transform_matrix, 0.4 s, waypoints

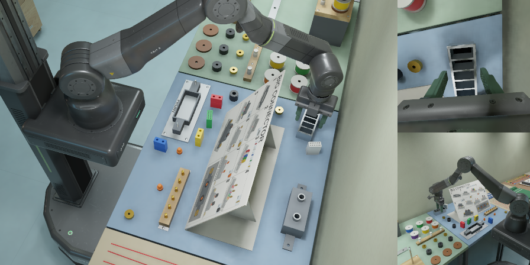R 690 199 38, 0 0 -100, 99 -11 0, 63. Base. Camera 604 -683 1188, -17 53 -83, 95 30 0
matrix: 0.111 0.994 0.000 0.690 0.994 -0.111 -0.003 0.199 -0.003 0.000 -1.000 0.038; gripper: 0.063
base: 0.000 0.000 0.000

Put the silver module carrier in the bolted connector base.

matrix: 0.111 0.994 -0.002 0.690 0.994 -0.111 -0.005 0.199 -0.005 -0.001 -1.000 0.038; gripper: 0.037
